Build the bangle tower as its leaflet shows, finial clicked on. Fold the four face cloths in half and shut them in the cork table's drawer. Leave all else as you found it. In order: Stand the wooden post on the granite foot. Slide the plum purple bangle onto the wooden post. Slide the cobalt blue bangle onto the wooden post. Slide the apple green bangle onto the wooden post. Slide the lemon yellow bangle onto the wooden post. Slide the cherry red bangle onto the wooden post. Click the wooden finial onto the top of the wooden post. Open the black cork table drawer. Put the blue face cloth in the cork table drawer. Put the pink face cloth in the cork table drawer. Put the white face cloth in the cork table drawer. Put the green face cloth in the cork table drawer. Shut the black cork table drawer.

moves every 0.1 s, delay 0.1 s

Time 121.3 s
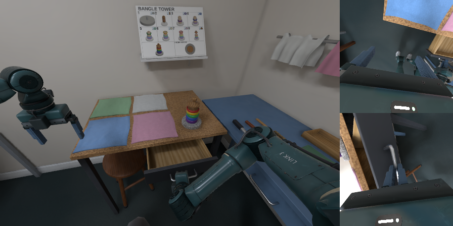C535 R518647329517566573515571431010e568573316 L407584330500600501598500520110e376539261 E488535

R499500493499500501500
R499500493
R499500493
R499500493
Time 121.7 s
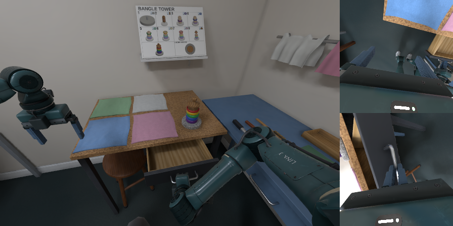C535 R519647327517567573516571431010e568573316 L407584330500600501598500520110e376539261 E488535

R499500494
R499500494
R499500493
R499500493
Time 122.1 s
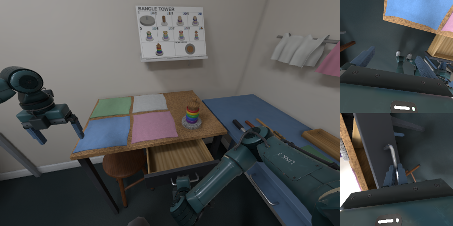C535 R519647325517567573516571431010e567573316 L407584330500600501598500520110e376539261 E488535

R499500493
R499500493
R499500493
R499500493
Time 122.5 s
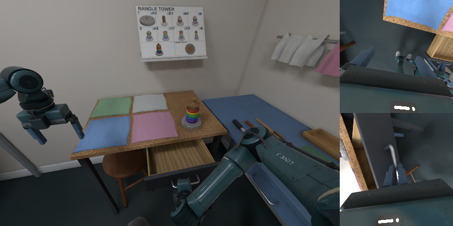C535 R520647322517567573516571431010e566574316 L407584330500600501598500520110e376539261 E488535

R499500493
R499500493
R499500493
R499500493
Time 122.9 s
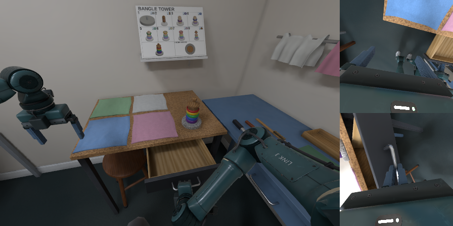C535 R520647320517567573516571431010e566574316 L407584330500600501598500520110e376539261 E488535

R499500493
R499500493
R499500493
R499500493
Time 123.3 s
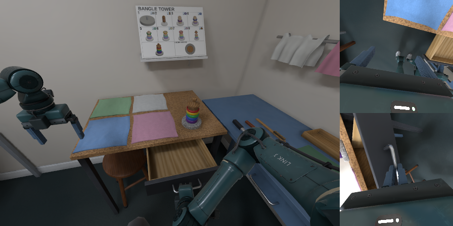C535 R521647317517567573516571431010e565574316 L407584330500600501598500520110e376539261 E488535

R499500493
R499500493
R499500493
R499500493
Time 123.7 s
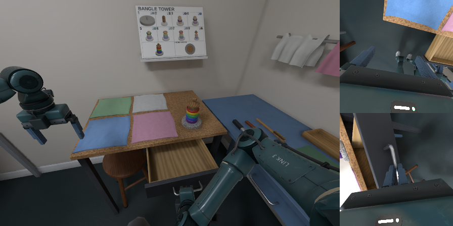C535 R521647315517567573516571431010e564575316 L407584330500600501598500520110e376539261 E488535

R499500494
R499500494
R499499493
R499499493
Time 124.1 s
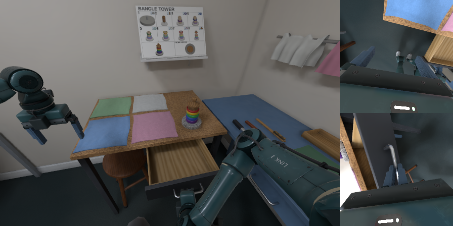C535 R522647312517567573516571431010e563576315 L407584330500600501598500520110e376539261 E488535

R499499493
R499499494
R499499494
R499499493
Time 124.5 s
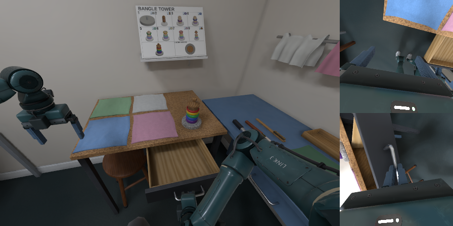C535 R522647310517567572516571431010e562576315 L407584330500600501598500520110e376539261 E488535

R499499493
R499499494
R499499494
R499499493
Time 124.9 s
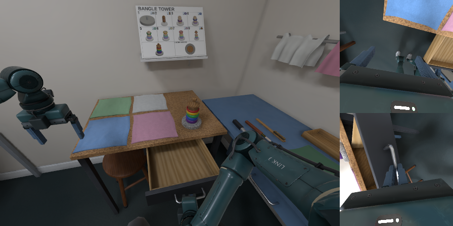C535 R523647308517567572516571431010e562577315 L407584330500600501598500520110e376539261 E488535

hold
hold
hold
R500500500500500500500
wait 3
R500500500500500500524
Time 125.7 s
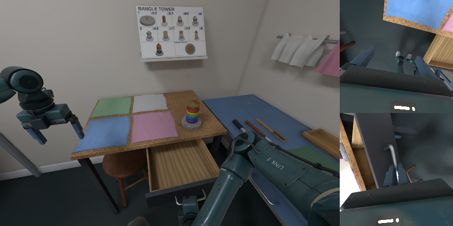C535 R523647307517567573516571431010e561577315 L407584330500600501598500520110e376539261 E488535

hold
hold
hold
hold
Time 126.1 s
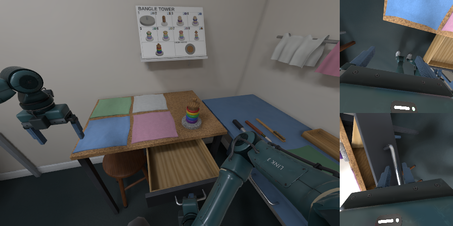C535 R523647307517567573516571431034e561577315 L407584330500600501598500520110e376539261 E488535

hold
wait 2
R497494493500500502500e494498502 L500502501500497500500
R495486487499500502500e486493504 L501504502500493500494
R496478488495499501500e486479510 L502507504500489500500
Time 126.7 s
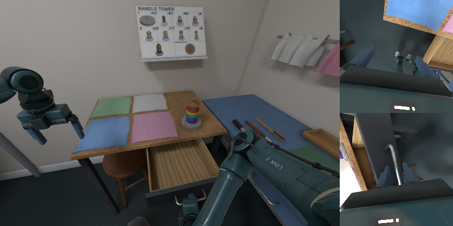C535 R522644304516567572515571431034e559576315 L407584330500600501597500525106e376539262 E488535

R499472493491499501500e493464515 L502510506500485500493
R501470498487498501500e509458514 L502511506500483500500
R502470502486498501500e522459510 L502511506500482500496
R499473505486498501500e528463506 L502511506500482500500
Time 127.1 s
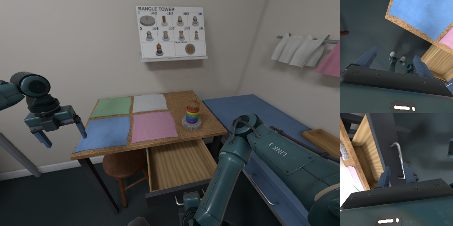C535 R522632302513579560516558420034e561560321 L408589333500600500588500547095e377541264 E488535

R495475508486498501503 L502511507500482500495
R488479513488498501500 L502511507500483500500
R482483518489499501504 L503511506500483500495
R477487522490499501500 L502511506500482500500
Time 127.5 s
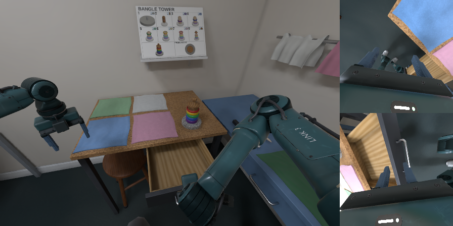C535 R517623307510589545517543411038e570548322 L409594336500600500573500568085e379543266 E488535

R474488524490499502503 L502511506500482501496
R471490526491499502500 L502511506500483501500
R470492528492499502500 L502511506500483500495
R469493528492499502500 L502511506501483500500
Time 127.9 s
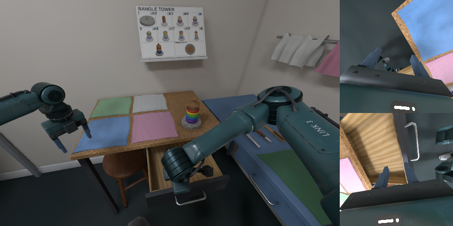C535 R505618318507594532517531406041e569543322 L410598338500600500553500585076e381545269 E488535

R468493528493499502505 L503510506501483500496
R468494528493499502500 L502510506500484500500
R468495528493499502500 L502510506500484500496
R468495528493500502500 L502510506500484500500e504500505
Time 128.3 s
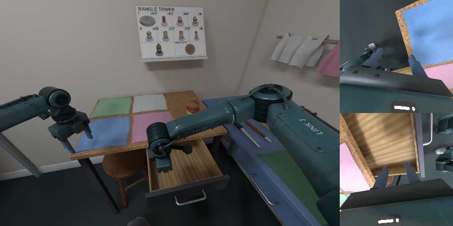C535 R492616331505598522518521404046e562543323 L411603341500600500530500595068e383547271 E488535

R467494528493500502504 L502510506500484500496e504502504
R468494528493499502500 L502509506500484500500e504503504
R468494528493499503503 L503510506500484500495
R468495528493499503500 L503510506500484500500
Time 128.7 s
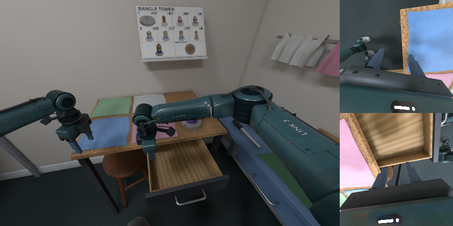C535 R478613342502599511518510402053e550544323 L412606343500600500507500600059e385548273 E488535

R468494528494500502500 L502509505500485500500
R472495524495500501500 L501509504500487500500
R478496520496500501500 L501507504501489500496
R484498515497499501500 L501505504501491500500
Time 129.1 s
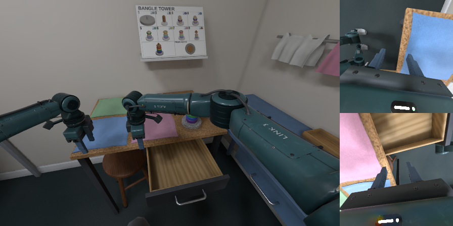C535 R466610353499600502518502402053e534546320 L413610345500600500486500599055e386550275 E488535

R489498510498499501503 L501503502500494500500
R494499505499500501500
L500501500
hold
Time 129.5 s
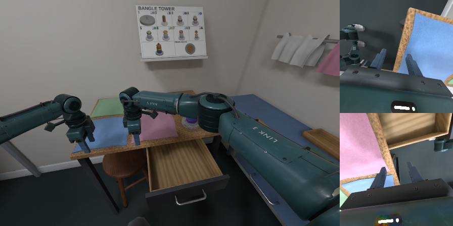C535 R463610355498600499519500402056e529547319 L413611346500600500481500598055e387550275 E488535

hold
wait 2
B503502500
B512507500
B526514500
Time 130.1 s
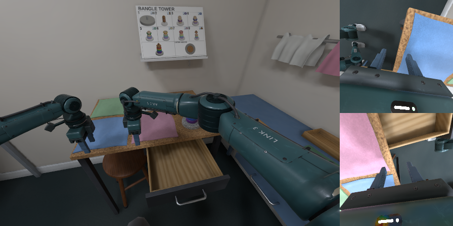C535 R463610356498600500519500402056e529547319 L413611346500600500481500598055e386550276 E488535

B539520500
B548525500
B552527500
B552528500
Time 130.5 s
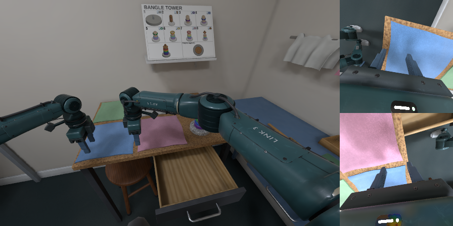C535 R463610356498600500519500402056e529547319 L413611346500600500481500598055e387550275 E488535

R500500500 B548526500
B540522500
B529515500
B516508500
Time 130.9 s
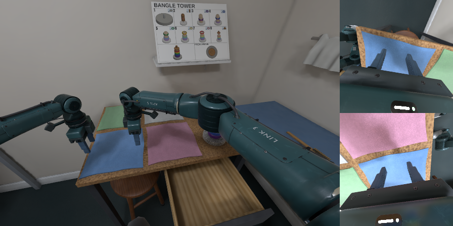C535 R464610355498600499519500402056e530547318 L413611346500600500481500598055e387550275 E488535

hold
hold
hold
hold
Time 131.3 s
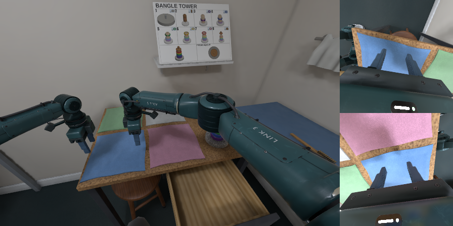C535 R463610356498600500519500402056e529547319 L413611346500600500481500598055e387550275 E488535

hold
hold
hold
R501506500 L501505500
R501512501 L501511500
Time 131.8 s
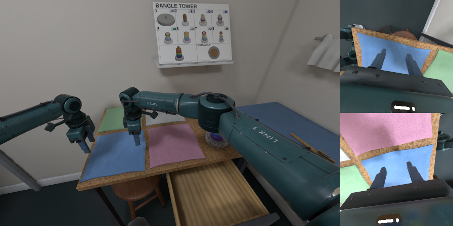C535 R463610356498600500519500402056e529547319 L413611346500600500481500598055e387551275 E488535

R502520501500500499500 L502519500
R502524501 L503522501
R502523501 L503522500
R502519501500500499500 L502517501
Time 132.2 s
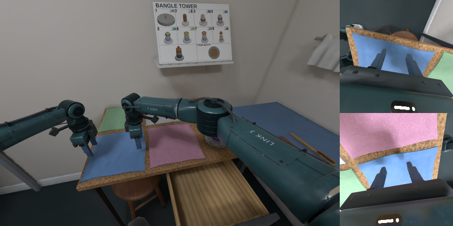C535 R464619356499600500519500402056e528552318 L414619346500600500481500598055e388555276 E488535

R502514501 L501513500
R501510500 L501508500
L501504500
R500501500
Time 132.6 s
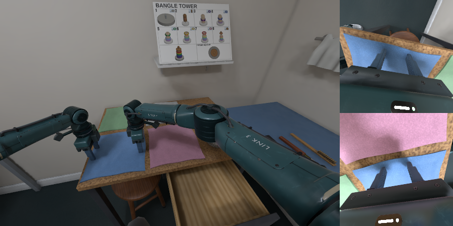C535 R465624356500600500519500402056e527554317 L414624346500600500481500598055e389556276 E488535

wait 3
L500501500
R500501500 L500502500
R500503500 L500503500
R500504500 L500503500
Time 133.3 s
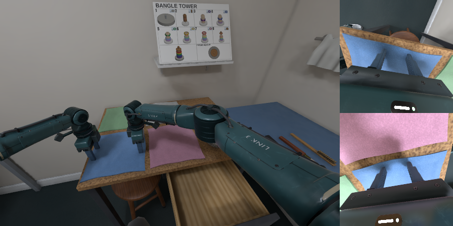C535 R465624356500600500519500402056e527555317 L414624346500600500481500598055e389557276 E488535

R500504500500500500497 L500504500
R500504500500500500509
R500504500500500500490
hold
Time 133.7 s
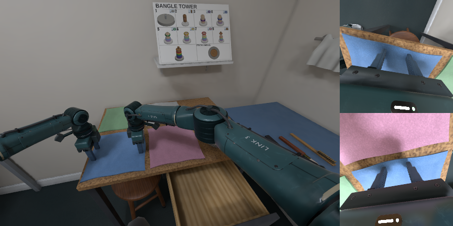C535 R465625356500600500519500402054e527555317 L414625347500600501481500598055e389557276 E488535

R500504500 L500504500499500500490
L500504500499500500490
hold
L500503499500500500503
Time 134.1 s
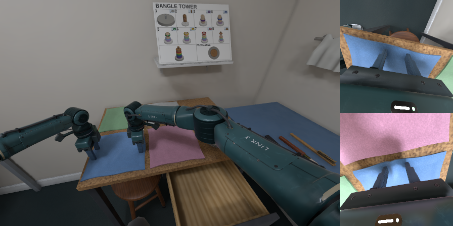C535 R465625356500600500519500402046e527555317 L414625347500600500481500598045e389557277 E488535

R500504500500500500493 L500504499500500500494
L499504500499500500490
L499504500499500500496
L499504500499500500503
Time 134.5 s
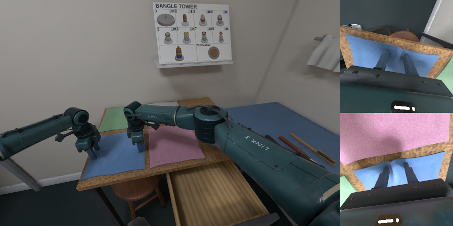C535 R465625356500600500519500402040e527555317 L414625347500600500481500598038e389557277 E488535

R500503501500500500491 L499504499500500500493
L499504500500500500490
R500504500 L499504500499500500495
L499504499499500500503
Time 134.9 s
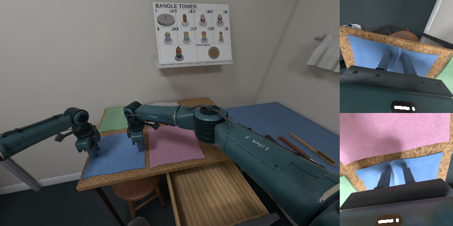C535 R465625356500600500519500402032e527555317 L414625347500600501481499598032e389557277 E488535

R500504500500500499494 L499504499500500500493
L499504500500500500490
hold
hold
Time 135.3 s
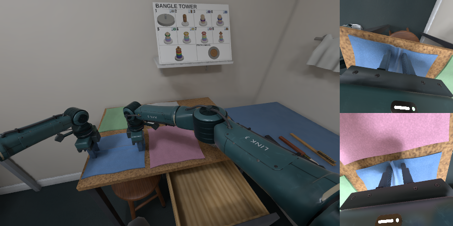C535 R465625356500600501519501402027e526555317 L414625347500600501481499598025e389557277 E488535

R500504501499500500490 L500505499499499500494
R500504501499500500490
R501504500500500500503 L499504499
hold
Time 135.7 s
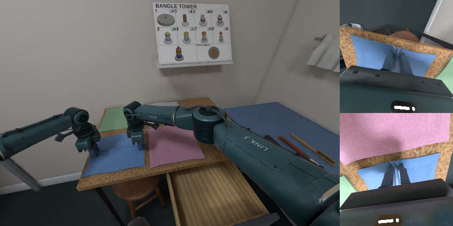C535 R465625357500600500519500402018e526555317 L414625347500600500481500598020e389557277 E488535

R501504500500500500490 L499504499499500500491
R501504500500500500490
hold
hold
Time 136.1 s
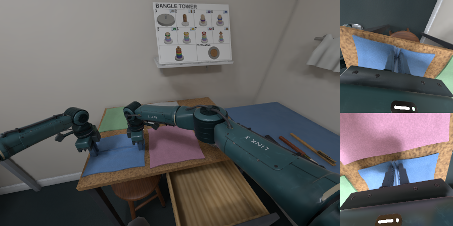C535 R465625356500600501519501402012e527555317 L414624347500600500481500598012e389557277 E488535

R500504501499500500496 L499505500500500500496
hold
hold
L499504499
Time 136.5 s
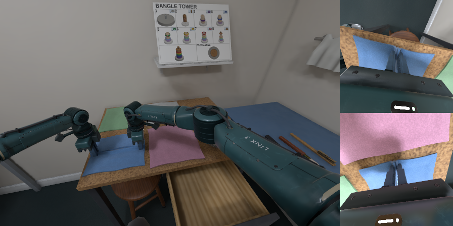C535 R465625356500600500519500402008e527555317 L414625347500600501481499598008e389557277 E488535

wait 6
L499505500
hold
hold
L499504499
hold
hold
hold
hold
hold
L499505500
hold
hold
L499504499
hold
hold
hold
hold
hold
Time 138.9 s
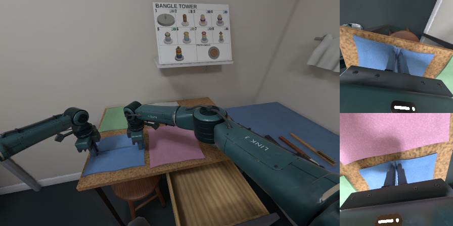C535 R465625356500600500519500402008e527555317 L414625347500600501481499598008e389557276 E488535

hold
L499505500
hold
hold
L499504499
hold
hold
hold
hold
hold
hold
L499505500
hold
hold
L499504499
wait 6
L499505500
hold
hold
L499504499
hold
hold
hold
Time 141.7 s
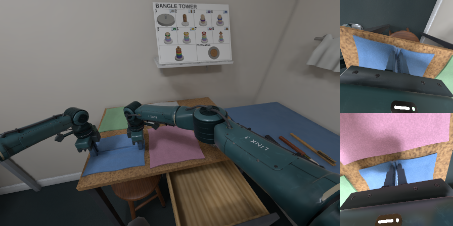C535 R465625356500600500519500402008e527555317 L414625347500600501481499598008e389557276 E488535

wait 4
R501500500 L499500500
R501495500 L499495500
R501488500 L500488500
R500481500 L500481500
R500478500 L500478500
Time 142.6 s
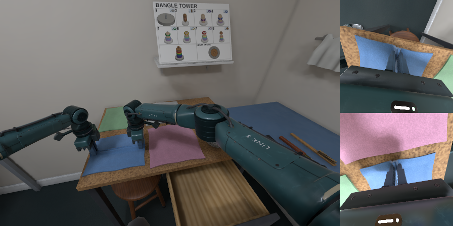C535 R465622356500600500519500402008e528552318 L415621346500600500481500598008e388555276 E488535

R500479501 L499479500
R500479501500500499500 L500479500499500500500
R500479500 L500479500
R500479500 L500479501
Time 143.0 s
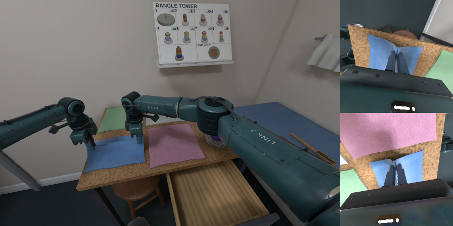C535 R465612356500600500519500402008e529547319 L414612346500600500481500598008e388552276 E488535

R501479500 L500479500
R500479500 L500479500
R500479500 L500479500
R500479500 L500479500e500486502
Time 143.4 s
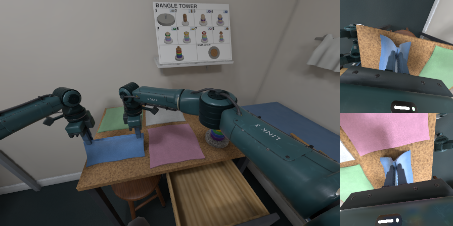C535 R465603356500600500519500402008e530543319 L414603346500600500481500598008e387548276 E488535

R500479500 L500479501e500486501
R500482500 L500482500e501492502
R500486500 L500486500e501494502
R500490500 L500490500e501495502
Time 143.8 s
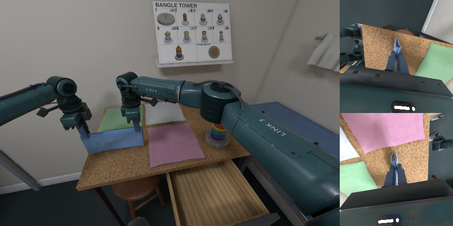C535 R465595356500600500519500402008e530539319 L414595346500600499481501598008e387544276 E488535

R500493500 L500493500
L500496500
hold
hold
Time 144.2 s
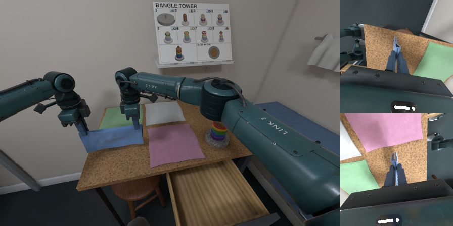C535 R465592356500600500519500402008e530538319 L414592346500600499481501598008e387543276 E488535

hold
hold
hold
R501500499
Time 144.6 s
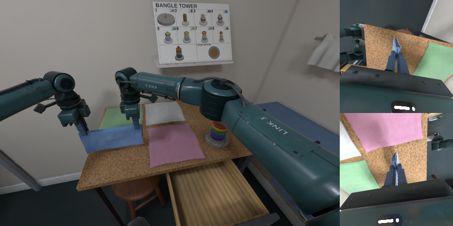C535 R465592356500600500519500402008e529538319 L414592346500600499481501598008e387543276 E488535

hold
hold
hold
hold
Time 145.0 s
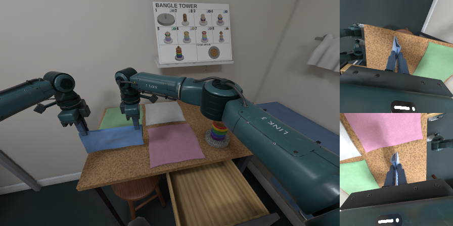C535 R465592356500600500519500402008e530538319 L414592346500600499481501598008e387543276 E488535

hold
hold
hold
hold
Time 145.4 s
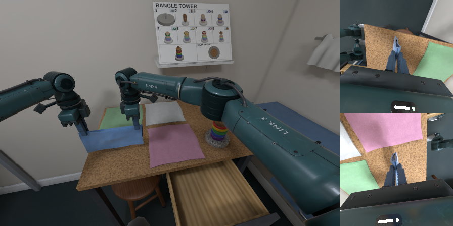C535 R465592356500600500519500402008e530538319 L414592346500600499481501598008e387543276 E488535

hold
hold
hold
hold
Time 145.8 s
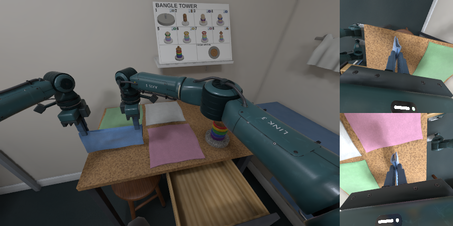C535 R465592356500600500519500402008e530538319 L414592346500600499481501598008e387543276 E488535

hold
hold
hold
hold
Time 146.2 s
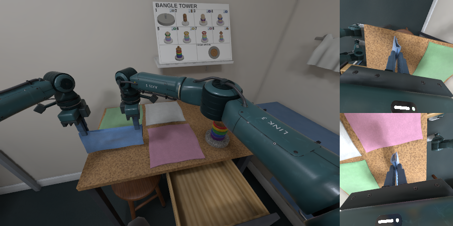C535 R465592356500600500519500402008e530538319 L414592346500600499481501598008e387543276 E488535

B499499500
B499495500
R500500500 B500489500
B500483500
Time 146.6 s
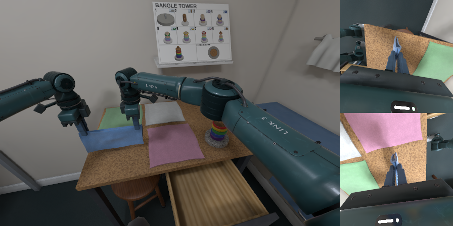C535 R465592356500600500519500402008e530538319 L415592347500600500481501598008e388543277 E488535

B500477500
B499473500
B499469500
B499467500
